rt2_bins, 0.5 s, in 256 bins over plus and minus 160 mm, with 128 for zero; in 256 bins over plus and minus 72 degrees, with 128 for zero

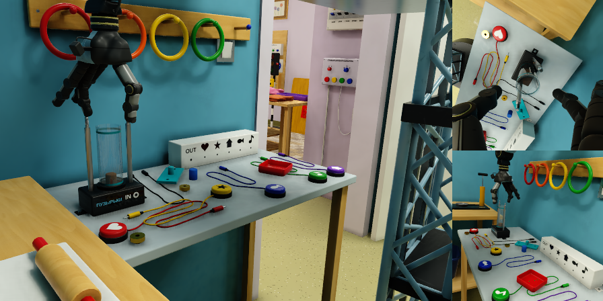R 556 340 237, 3 0 -100, 95 30 3, 99, tips 0 -62 176, 30 123 158, 0 60 178, -30 124 157. Camera -216 812 370, 63 -73 -25, -75 -66 3

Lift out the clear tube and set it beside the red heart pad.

0 128 128 126 128 128 128 88 128 128 128 128 128 128 128 128 128 128 128 128
